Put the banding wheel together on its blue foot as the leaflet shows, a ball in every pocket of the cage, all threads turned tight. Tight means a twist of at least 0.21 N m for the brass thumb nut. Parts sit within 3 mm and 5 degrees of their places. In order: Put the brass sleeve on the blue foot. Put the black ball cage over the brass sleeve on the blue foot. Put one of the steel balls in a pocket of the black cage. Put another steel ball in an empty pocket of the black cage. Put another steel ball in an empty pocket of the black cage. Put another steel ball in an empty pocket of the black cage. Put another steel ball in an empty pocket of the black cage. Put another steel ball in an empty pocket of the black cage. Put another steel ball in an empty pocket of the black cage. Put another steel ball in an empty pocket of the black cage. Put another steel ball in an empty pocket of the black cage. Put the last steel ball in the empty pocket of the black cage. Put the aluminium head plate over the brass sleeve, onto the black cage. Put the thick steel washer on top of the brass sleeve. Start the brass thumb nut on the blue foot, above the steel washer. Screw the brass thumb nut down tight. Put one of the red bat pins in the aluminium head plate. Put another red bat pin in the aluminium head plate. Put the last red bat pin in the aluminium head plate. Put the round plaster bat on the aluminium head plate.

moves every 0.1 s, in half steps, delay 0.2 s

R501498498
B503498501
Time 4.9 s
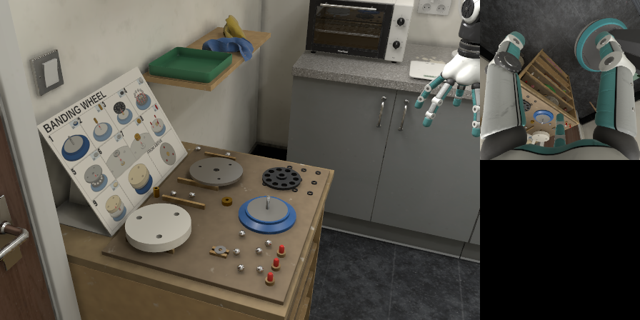C530 R634612505500600500455500411158t500410647i585472647m553573647r447573647l415472647e644486426

B509492503
B519484506
B528476508
B536470511
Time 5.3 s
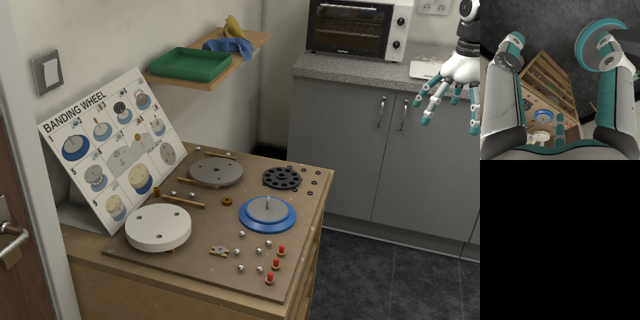C530 R631612508500600500456500410158t500410647i585472647m553573647r447573647l415472647e642486430

B542465513
B547462514
B549460515
B549460515
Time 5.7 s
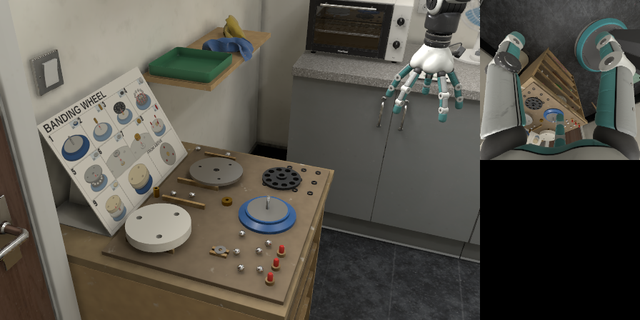C530 R618612526500600500459500409158t500410647i585472647m553573647r447573647l415472647e634486445

B547461515
B544464514
R501498496 B539468512
B532473510
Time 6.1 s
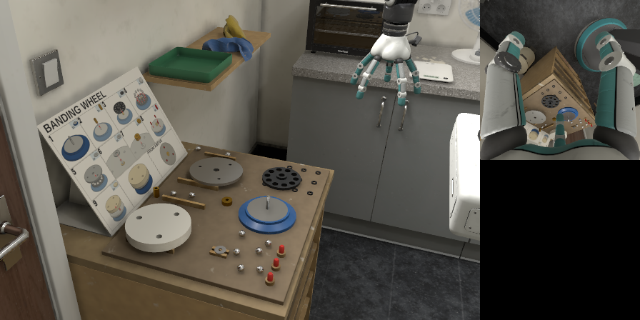C530 R600613549500600500463500407158t500410647i585472647m553573647r447573647l415472647e619486469

B524480507
B515488505
B506495502
hold
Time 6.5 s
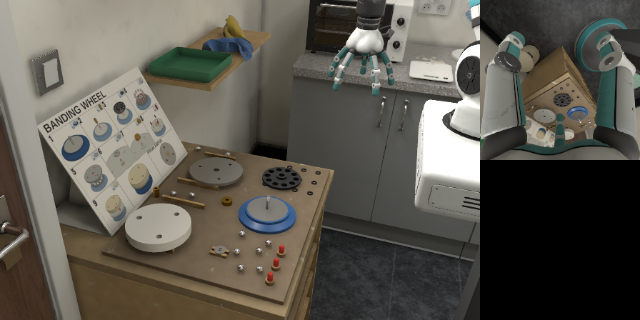C530 R588613563500600500466500406158t500410647i585472647m553573647r447573647l415472647e609486484

hold
hold
hold
hold
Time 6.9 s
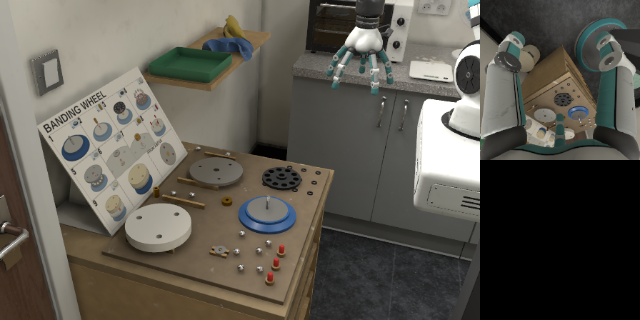C530 R588612563500600500466500406158t500410647i585472647m553573647r447573647l415472647e608486486

hold
hold
B500499500
B500491500
B500477500
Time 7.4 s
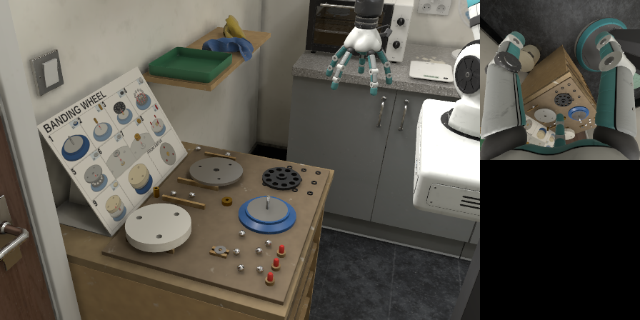C530 R588612563500600500466500406158t500410647i585472647m553573647r447573647l415472647e607486486

B500464500
B500457499
B500457499
B501466499
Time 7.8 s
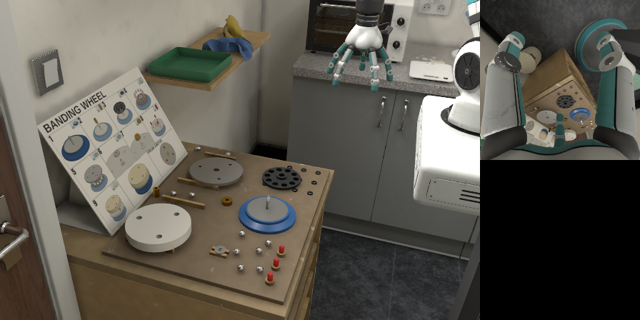C530 R590612571500600500466500406158t500410647i585472647m553573647r447573647l415472647e610486495

B501481500
hold
hold
hold
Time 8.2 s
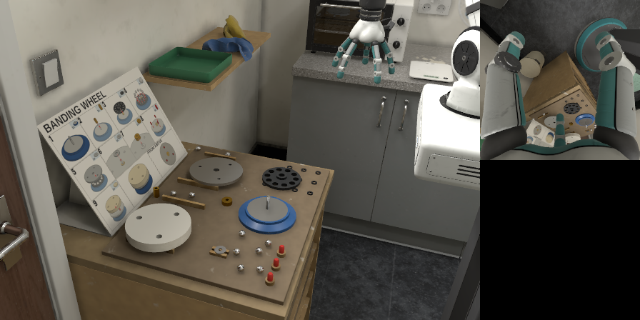C530 R596613587500600499466499406158t500410647i585472647m553573647r447573647l415472647e615486508

hold
hold
hold
hold
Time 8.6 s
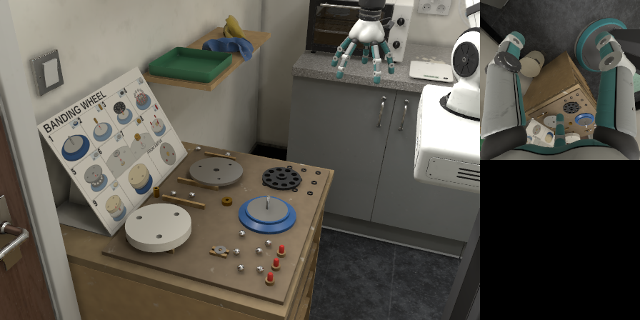C530 R596612585500600500466500406158t500410647i585472647m553573647r447573647l415472647e615486508

hold
R487486490t500502500i498501500m499499500r501499500l502501500
R471474481t500505500i495502500m497496500r503496500l505502500
R447478466t500508500i492502500m495493500r505493500l507502500
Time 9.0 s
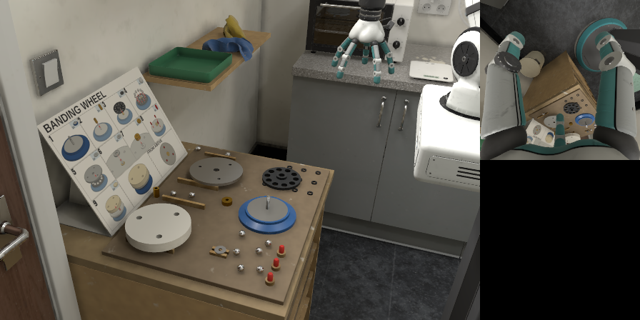C530 R596612586500600500466500406158t500410647i585472647m553573647r447573647l415472647e615486508

R423490453t500510500i491503500m494492500r506492500l509503500
R410498446t500510500i491503500m494492500r506492500l509503500
R409498445t500507500i491503500m494492500r506492500l510503500
R409498445t500505500i490503500m494492500r506492500l510503500
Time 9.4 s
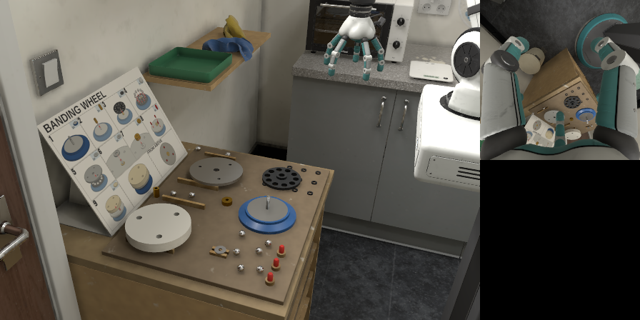C530 R584609579500600500466500406145t500419647i577475647m547565647r453565647l423475647e612484503

R409498445t500505500i490503500m494491500r506491500l510503500
R409500445t500506500i490503500m494491500r506491500l510503500
R409500445t500507500i490504500m494491500r506491500l510503500
R409498445t500508500i490504500m493491500r507491500l510504500
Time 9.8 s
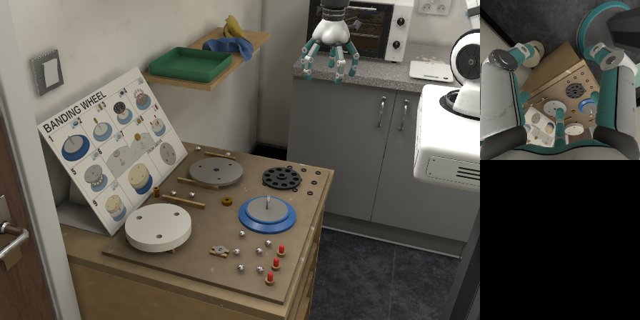C530 R564609567501600500466500406123t500428647i565479647m540555647r460555647l435479647e606484499

R409498445t500508500i489504500m493491500r507491500l511504500
R409498445t500509500i489503500m493491500r507491500l511504500
R410498446t500509500i489503500m493491500r507491500l511503500
R410498446t500509500i489503500m493491500r507491500l511503500
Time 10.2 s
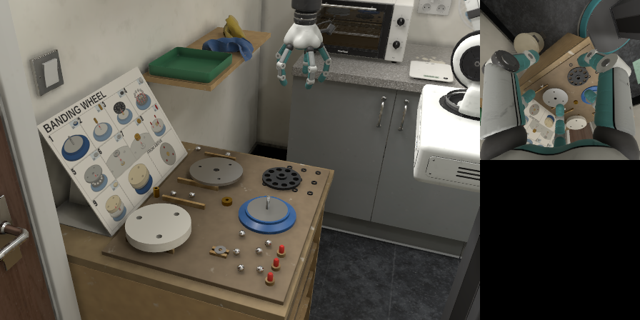C530 R543609555501600500466501406098t500438647i553483647m532544647r468544647l447483647e599485496

R410498446t500509500i489504500m493490500r507490500l511503500
R410498446t500510500i489504500m493490500r507490500l511504500
R409500445t500510500i489504500m493490500r507490500l511504500
R409502445t500511499i489504499m493491499r507491499l511504499
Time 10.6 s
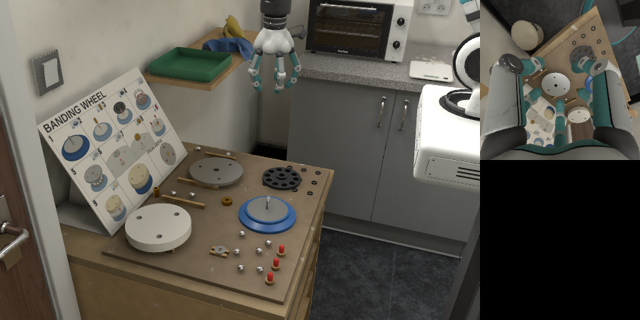C530 R522609543501600500466500406072t500449647i539487647m524533647r476533647l461487647e590488494

R409502448500502503500t500511499i489504499m496495499r504495499l511504499
R410506446t500511500i494502500m497495500r503495500l506502500
R410508446t500511500i495501500m497496500r503496500l505501500
R411512448t500511500l503501500
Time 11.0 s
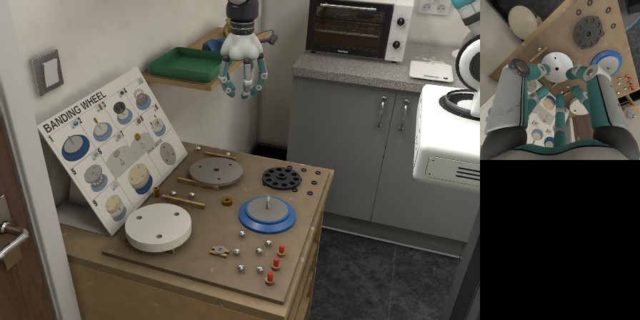C530 R502609531501600500465501406046t500463646i526492647m516523647r484523647l474492647e579493492

R411516448t500503499i494502498m497495498r503495498l506502498
R413522449t500508496i485505493m490487493r510487493l515505493
R413528449t500502500i501500500m500499500r500499500l499500500
R416536452t500503499i498501499m498498499r502498499l503501499
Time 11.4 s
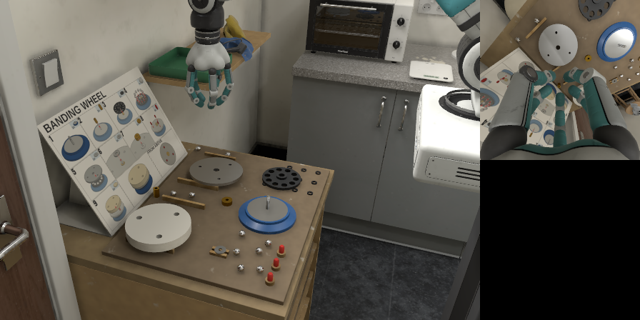C530 R479613518500600500465500406029t500475646i519494646m512517646r488517646l481494646e563505488

R420544453t500507497i492502496m495493496r505493496l508502496
R427556457t500499501i505498502m503504502r497504502l495498502
R436568463
R450578471t500496503
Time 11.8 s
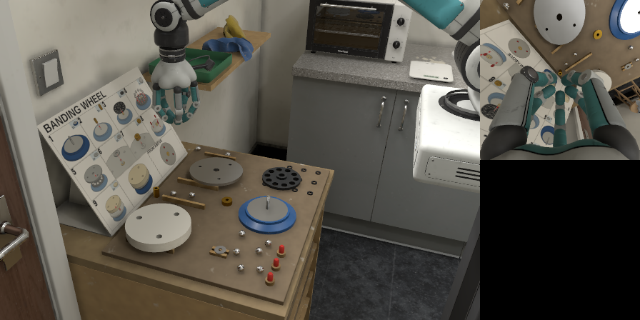C530 R462621508500600500465501406017t500480644i514496643m508512643r492512643l487496643e553517486

R467582482
R484568490
R497548497
R501524501
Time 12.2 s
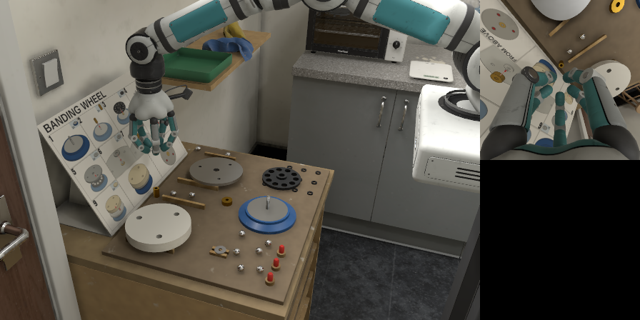C530 R449640501501600500465500406028t500477646i521493646m513518646r487518646l479493646e542538484

hold
hold
hold
hold
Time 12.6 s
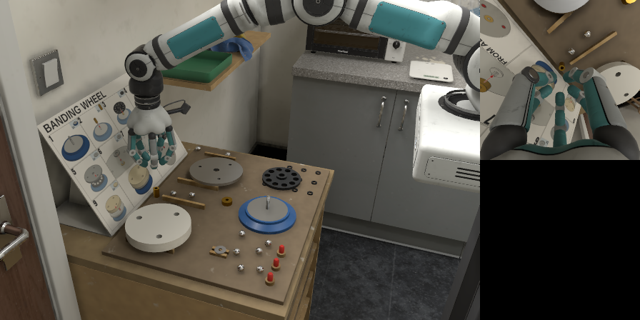C530 R449644501500600500465500406028t500477647i521493646m513518646r487518646l479493646e541540484

hold
hold
R504496501
hold
R504496501
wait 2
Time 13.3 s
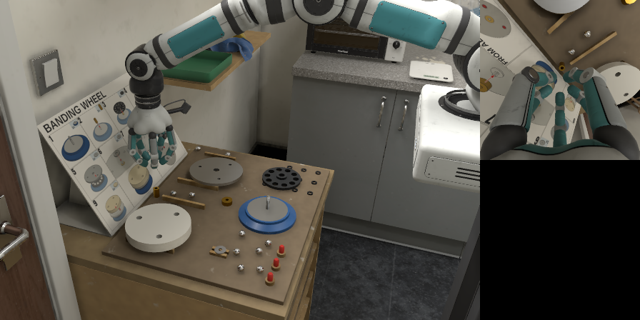C530 R449644501500600500465500406028t500477647i521493646m513518646r487518646l479493646e541540484

R504512499500488500500
R506528497500476500500
R504548496500472500500
R504558496500476500500
R506564497500486500500
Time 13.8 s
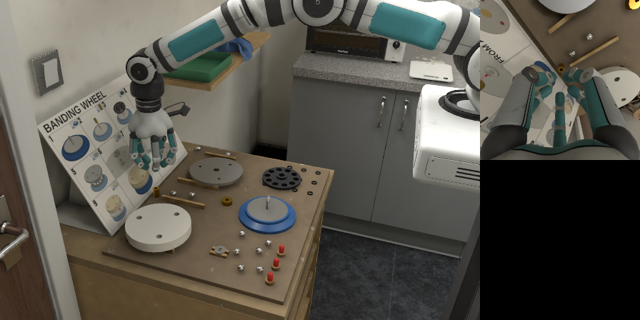C530 R449647500500600500473500404028t500477647i521493646m513518646r487518646l479493646e541542484

R503558500t500502500i499500500m499499500r501499500l501501500
R501542501t500505500i496501500m498496500r503496500l504502500
R504526501t500505500
R504512501t500505500i496502500m497496500r503496500l504501500
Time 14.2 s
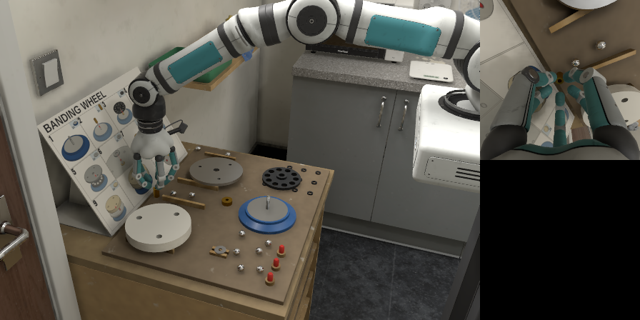C530 R450661500500600500485500401028t500478647i521493646m513518646r487518646l479493646e539551484

Rt500505500i496502500m497496500r503496500l505501500
Rt500505500i496502500m497496500r503496500
Rt500505500i495501500m497496500r503496500l505502500
Rt500500499i495501500m498498500r500500499l505502500
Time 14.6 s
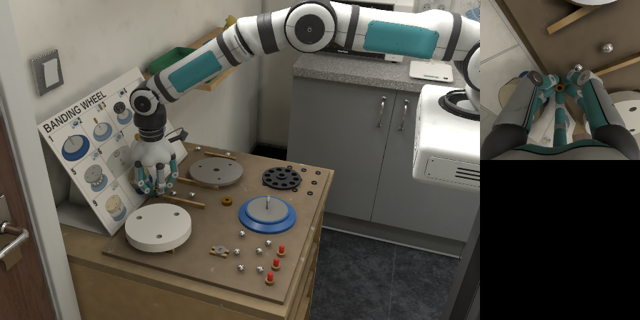C530 R450665500500600500485500401016t500484647i517495646m510513647r491513647l484495647e539554484

Ri495501500m500500499r500500499l501500500
Rt500503498i499501499m498497498r502497498l503501498
Rt500509497i493503495m494492495r506491495l509503494
Rt500512494i487505491m490487491r510486491l516505490
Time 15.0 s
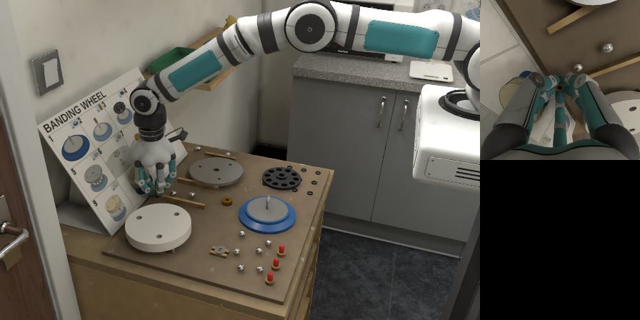C530 R450665500500600500485500401014t500485647i513496647m509512647r491513647l486495648e539554484

Rt500511495i488504492m491488492r509487492l514505492
R501494501t500510495
R501482501
R506468500
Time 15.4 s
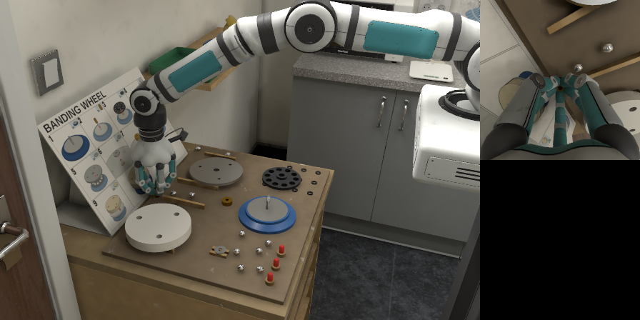C530 R450665500500600500485500401011t500487647i512496646m508511647r492511647l488496646e539554484

R517448497
R532432492
R558438486t500511494i488503492m491487491
R580454480l514506491
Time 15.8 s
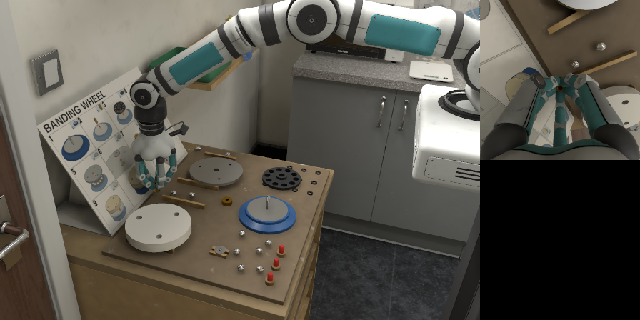C530 R451659499500600500485500401011t500487647i512496646m508511647r492511647l488496647e540547484

R593470476i488503493
R600480474t500512493i486504492m490486490r509485490l516506490
R603492474
R603496474i485505491m489485489
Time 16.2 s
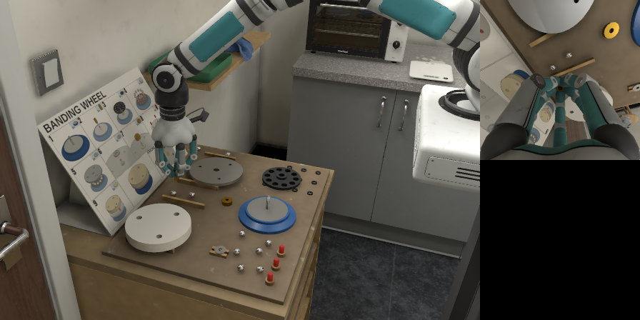C530 R466648495499600500485500401011t500487647i512496646m508511647r493512647l487496647e547524482

R603498474t500513493i485505490m488485489r510484489l517506489
R603498474i484505490m488484488r511483488l518507488
R601498476t500510495i489503494m491489492r507487492l513505492
R601498476t500510494i488504493m491488491r508487491l514506491
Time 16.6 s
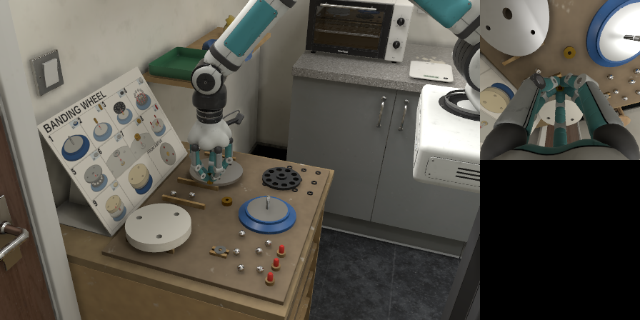C530 R488648489499600500485500401010t500488647i511496646m508511647r492511647l488496647e557509479

R599498476m491488492
R592498477
R572502483
R546504489
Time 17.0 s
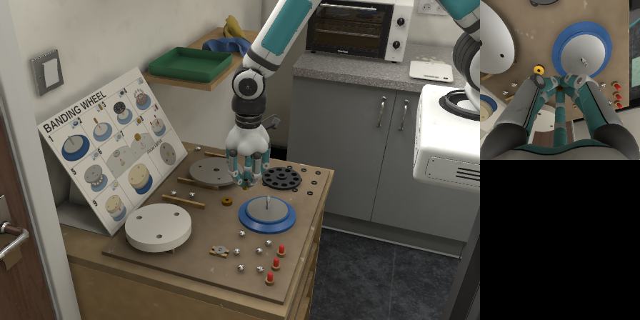C530 R510648483499600500485500401010t500487647i512496646m508511647r492511647l488496647e566499476

R523502497t500511494i487504492m490487491r508486491
R508500500
hold
hold
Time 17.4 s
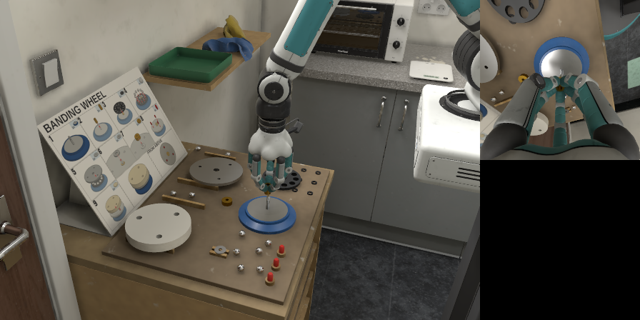C530 R521648481500600500485500401010t500487647i512496646m508511647r492511647l488496647e570496475

hold
R504498499
R506500494
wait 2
R501500501
